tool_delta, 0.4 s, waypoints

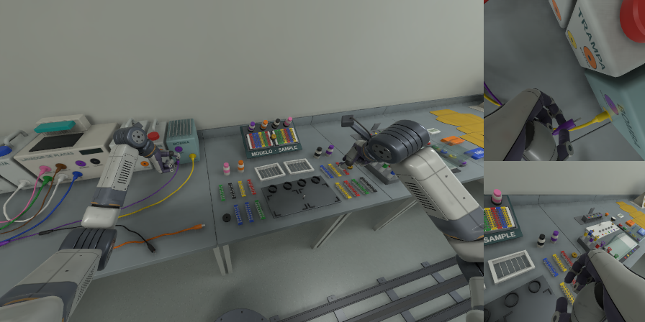R 342 384 399, -21 96 19, 67 0 74, 13, tips 17 28 106, 17 66 108, 6 44 74, -10 40 66, -22 39 60. L -271 486 521, 76 49 43, 49 -87 12, 0, tips 17 -38 105, 19 -59 108, 7 -45 63, -10 -43 56, -22 -42 51. Base. Head 0 43. Camera 580, 0 68 73, 100 0 0

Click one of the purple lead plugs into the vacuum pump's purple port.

R500500500t500500499i500500499m500500500r500500500l500500500 L544501510500496500500t504474479i507529475m500500500r500500500l501500500 B500500500
